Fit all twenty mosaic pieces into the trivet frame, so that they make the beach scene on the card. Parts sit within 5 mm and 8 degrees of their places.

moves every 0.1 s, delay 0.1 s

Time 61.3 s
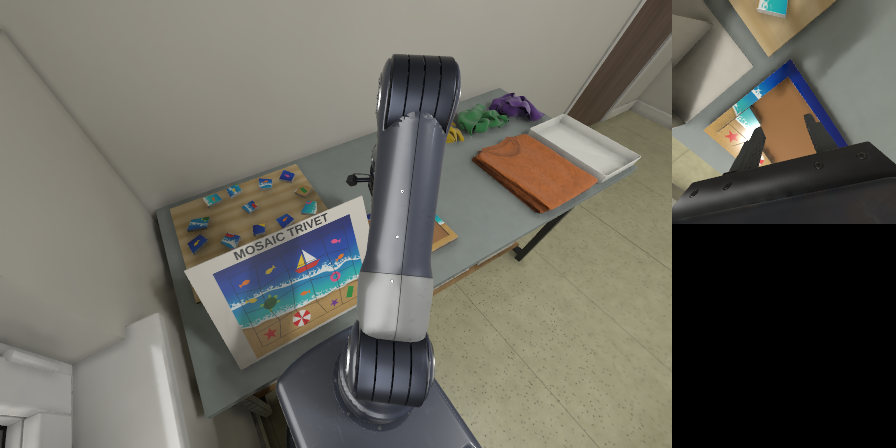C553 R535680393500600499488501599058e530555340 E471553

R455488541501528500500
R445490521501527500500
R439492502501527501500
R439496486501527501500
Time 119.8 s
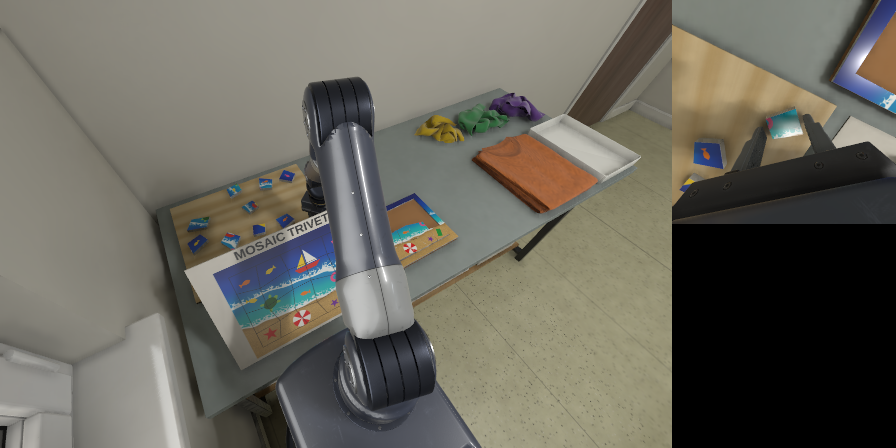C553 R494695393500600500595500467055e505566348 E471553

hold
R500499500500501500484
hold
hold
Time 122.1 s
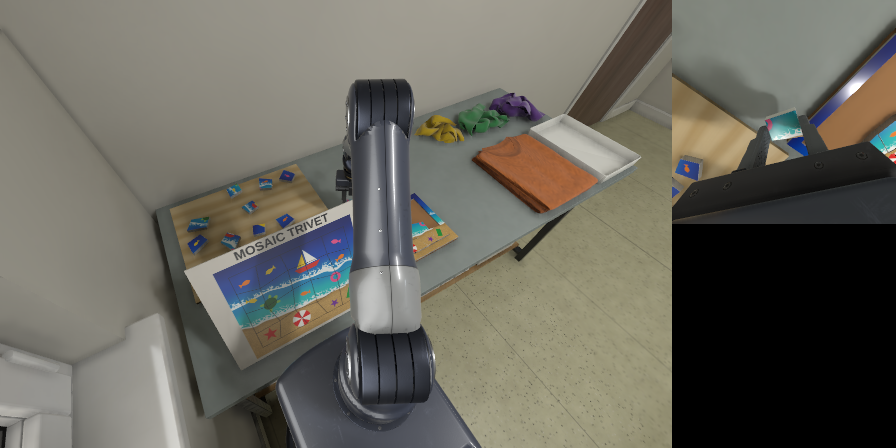C553 R518687409499600500600501493043e521567351 E471553

R567498487501483499500
R565498480500483499500
R563499478500483499500
R564500478500483499500
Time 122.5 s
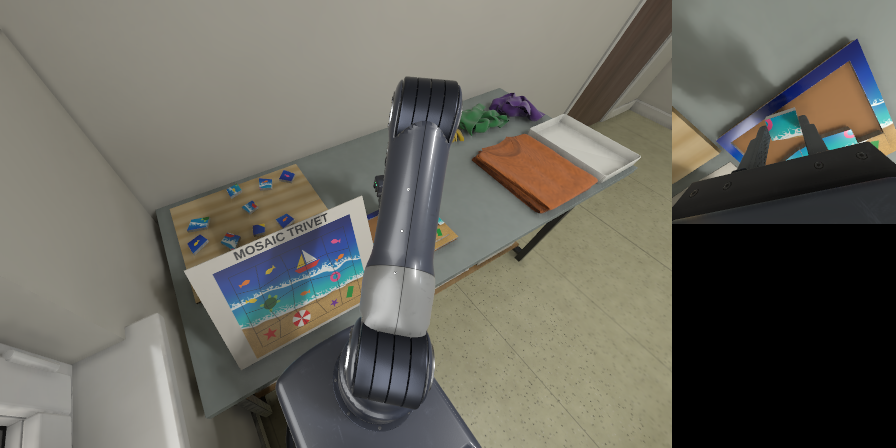C553 R551686404500600500598501522043e537566349 E471553

R563501480500484500500
R554502486500487500500
R545504492500489499500
R528506496500493499500
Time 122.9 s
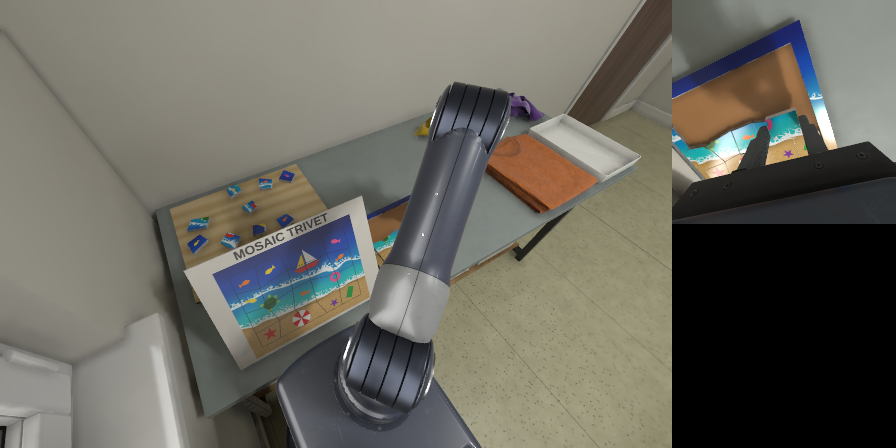C553 R574687397499600500591501541043e552566345 E471553

R514508498500496499500
R504505500
hold
hold
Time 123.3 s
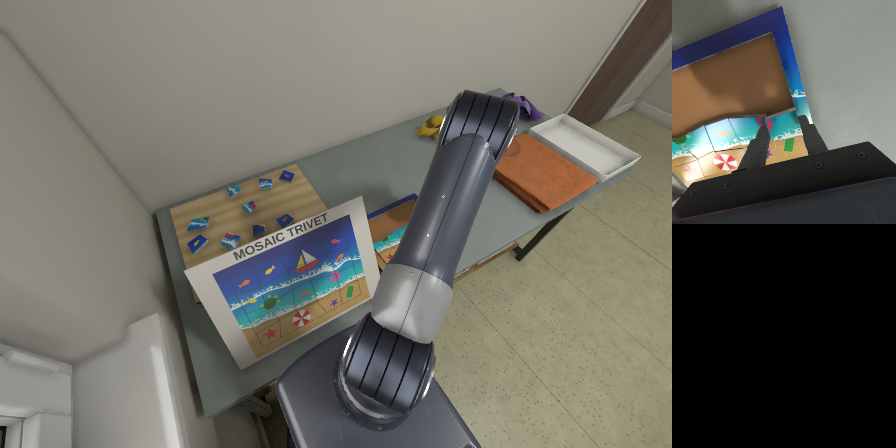C553 R582690396500600500588500548043e557570345 E471553

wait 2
R500502499
R500505499
R500506499
R500505499
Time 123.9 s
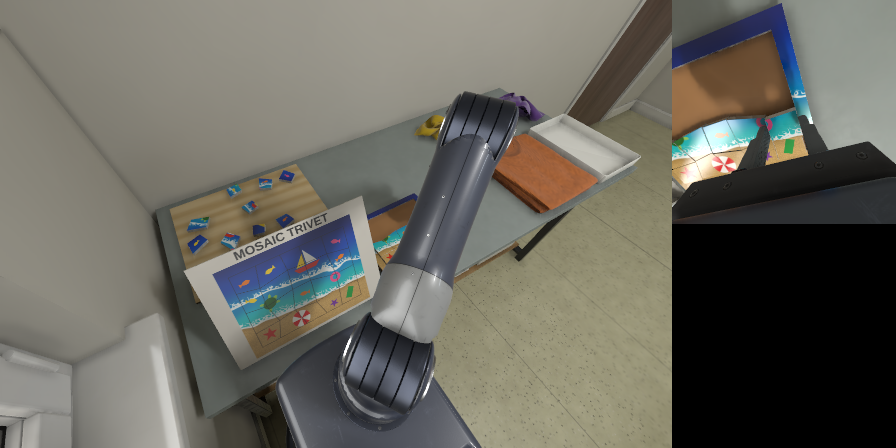C553 R582691396500600500588500548043e557570345 E471553

R499503498
R499502497
R499502498
R499503498
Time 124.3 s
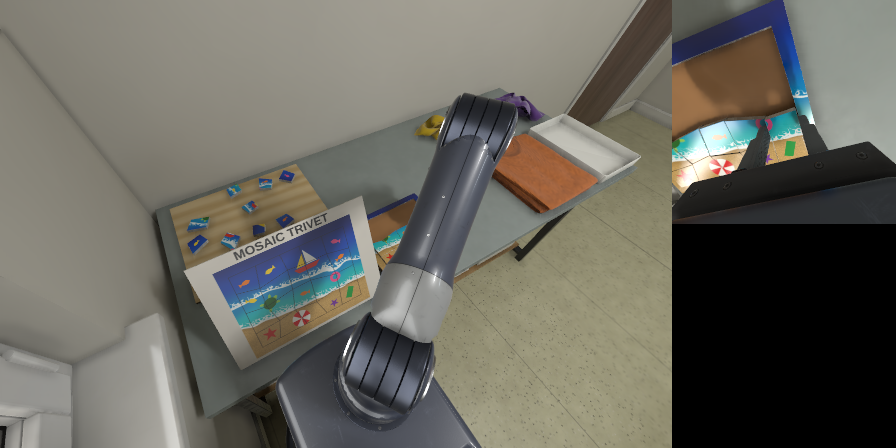C553 R582693396500600500588500548043e557571346 E471553

R499502499
hold
hold
hold
R500499499500499500514
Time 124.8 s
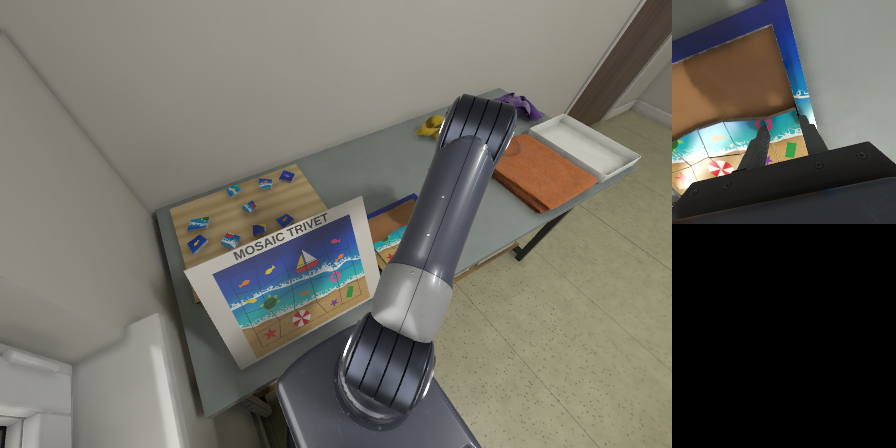C553 R582694395500600500588500548043e557572346 E471553

R500499499500499500504
hold
hold
hold
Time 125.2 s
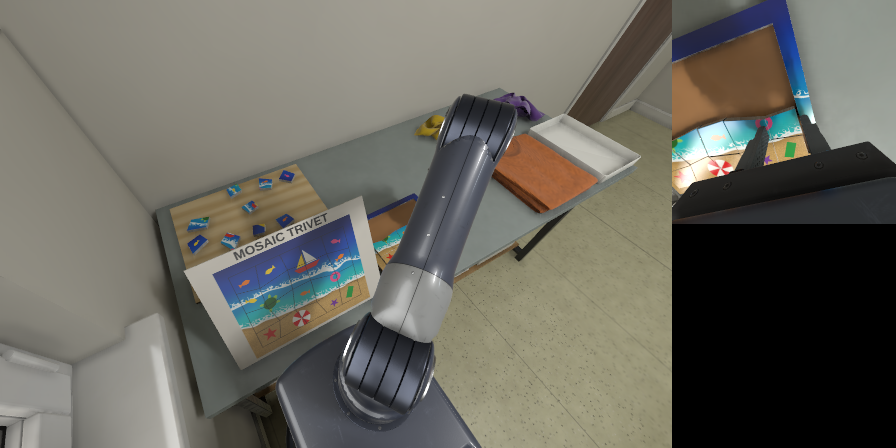C553 R582694395500600500588500548047e557572346 E471553

hold
R500495499
R500488500
R498485500500500500508
R494487501
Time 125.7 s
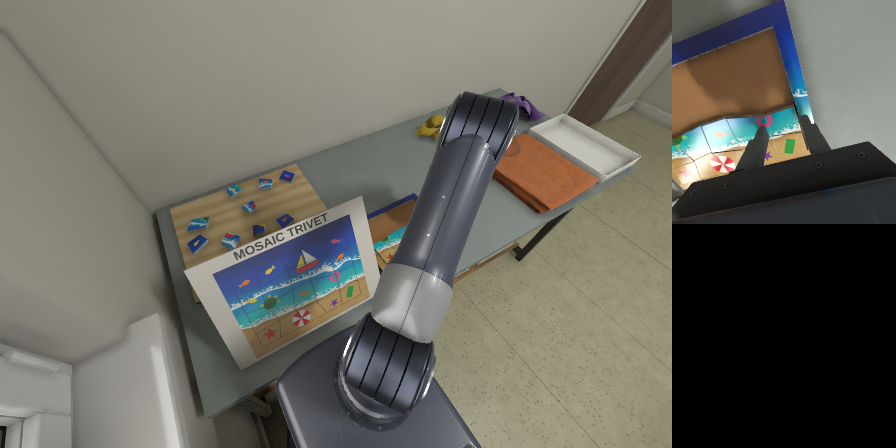C553 R582691396500600500588500548048e557570345 E471553

R484491505501500501500
R470494510502500501500
R455495515503499502500
R444496518504499502500
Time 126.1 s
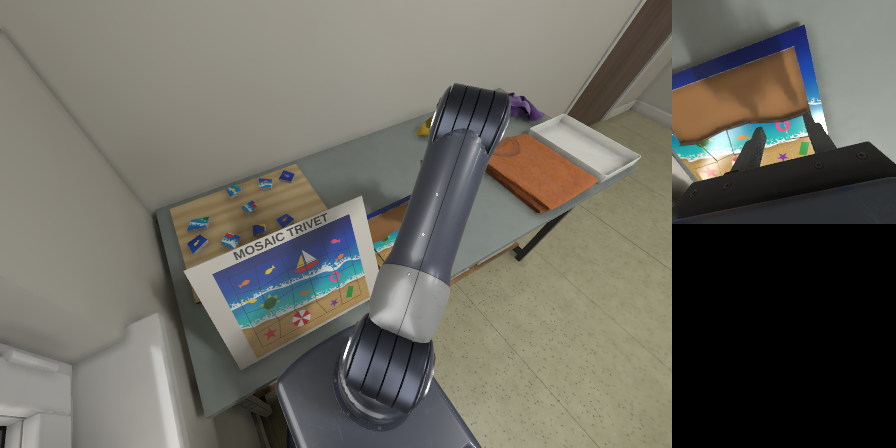C553 R572687399499600502587500548055e552567345 E471553

R436496520504499502500
R435496520504499503500
R435497519504499503500
R434498519504499503500
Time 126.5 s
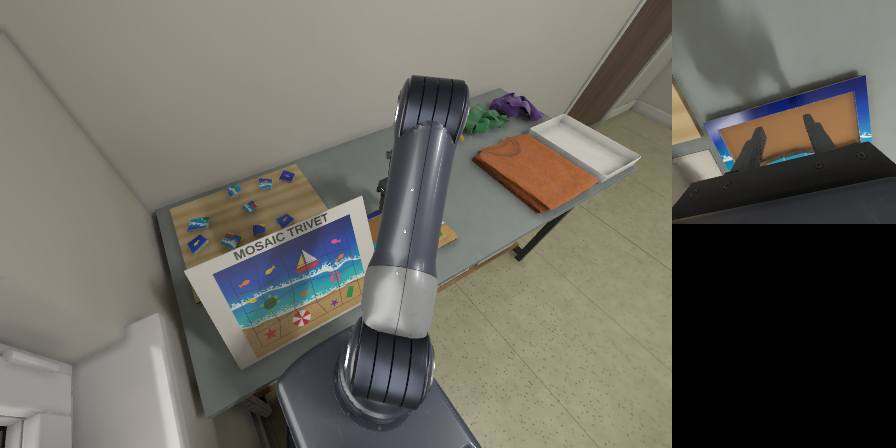C553 R545686408495600507587500550055e539565348 E471553

R432498518504499503500
R433498517505499503500
R433498517505498503500
R434499515504498503500
